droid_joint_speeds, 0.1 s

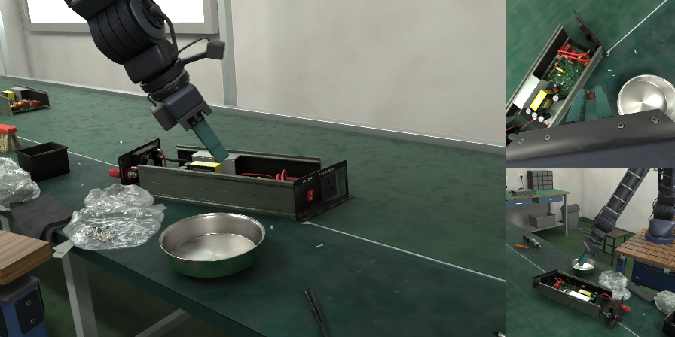R joints -98 35 -26 121 -26 1 -122, 355 565 120, 33 37 -87, 74 -68 -1, 18. Camera 765 -75 351, -45 83 -33, 89 46 -5

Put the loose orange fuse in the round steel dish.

[-0.10, 0.07, -0.32, 0.27, 0.16, -0.09, 0.25, 0.86]
